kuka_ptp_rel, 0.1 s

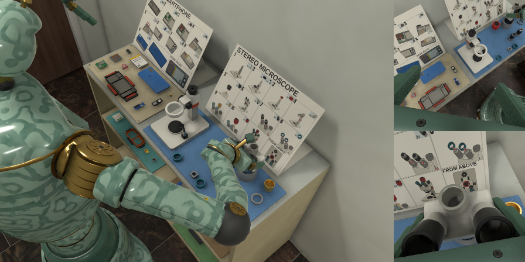R joints 56 69 -84 111 28 -63 -74, 512 -390 135, 72 -18 -67, -25 -97 0, 94. L joints 93 54 -50 118 130 -106 -143, 453 174 496, 40 -46 -80, -85 -50 -14, 110. Torso joints 367. Base. Camera -123 -657 1139, 48 37 -80, 61 -79 0

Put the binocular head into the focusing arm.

R: PTP_REL {A1 0.03, A2 0.24, A3 0.05, A4 0.27, A5 0.10, A6 -0.05, A7 -0.03}
R: GRIP(83.5)
